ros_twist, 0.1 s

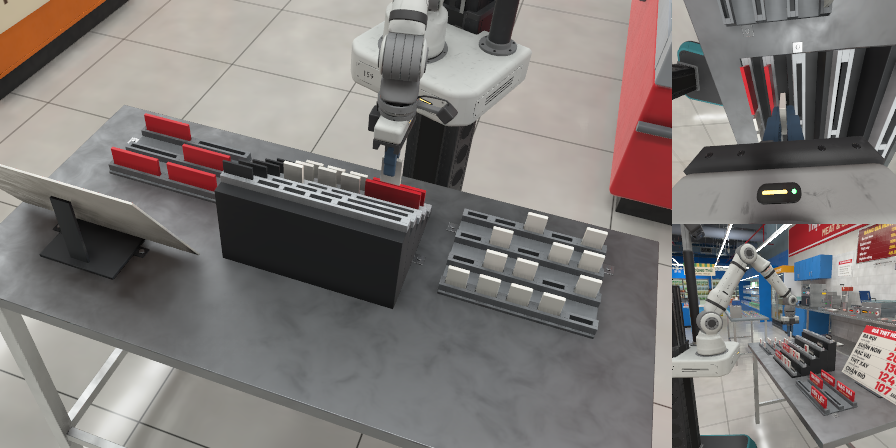R 487 249 168, 0 0 -100, 94 34 0, 7. Base. Camera 1303 768 957, -56 -44 -70, -64 77 3

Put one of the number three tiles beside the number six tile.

twist: {linear: {x: 0.128, y: -0.209, z: -0.010}, angular: {x: 0.00, y: 0.00, z: 0.00}}
gripper: {position: 0.000}
cmd_vel: {linear: {x: 0.000, y: 0.000}, angular: {z: 0.00}}
